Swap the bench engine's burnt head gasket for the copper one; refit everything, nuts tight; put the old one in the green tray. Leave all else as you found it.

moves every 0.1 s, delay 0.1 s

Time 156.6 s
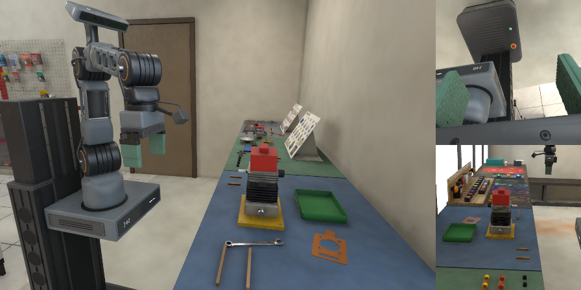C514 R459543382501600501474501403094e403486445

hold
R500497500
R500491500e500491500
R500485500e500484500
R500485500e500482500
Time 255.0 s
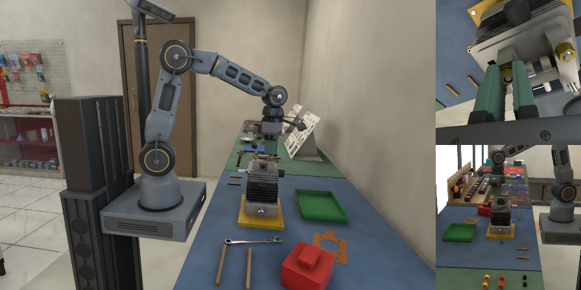C514 R547560455500600500490500401012e468481443

R503499501500441501500
R503499501500440500500
R502499501500440500500
R502499502500441500500
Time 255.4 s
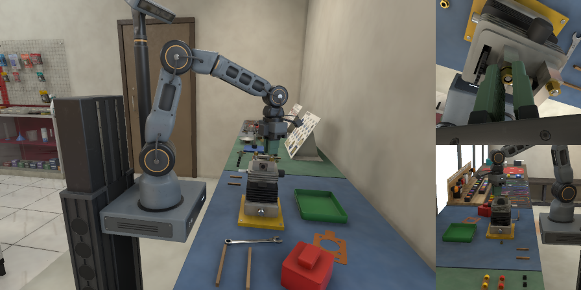C514 R548560454500600500562500421012e469481443

R502499502500441500500
R502499502500441500500
R502499502500441500500
R501499502500440501500
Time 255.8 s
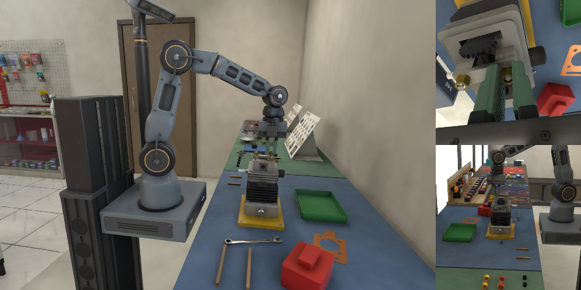C514 R548560454500600499600500507012e469481443

R501499502500440501500
R501499502501441501500
R501499502501441501500
R500499502500441501500
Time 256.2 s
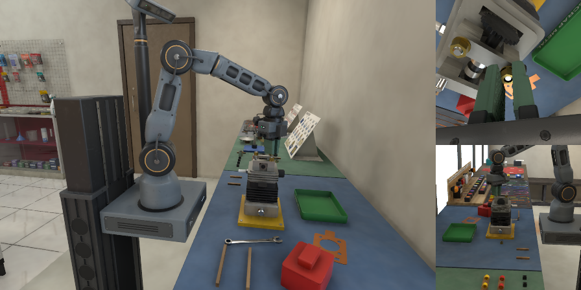C514 R548560454500600500567500574012e469481443

R500499502500444500500
R500499501500465500500
R500500501500487500500
hold
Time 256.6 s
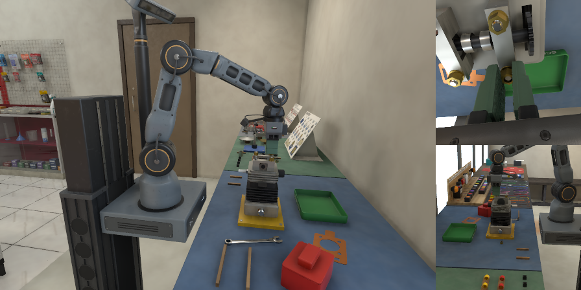C514 R548560455500600500509500600012e469481443

hold
R500500501500500500510
R500500501500500500508
hold
hold
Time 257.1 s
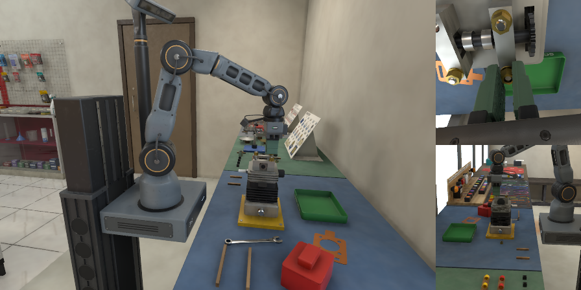C514 R548560455500600500509500600020e469481443

R500500500500504500500
R500500500500524500500
R500500500501545500500
R500500500501555499500
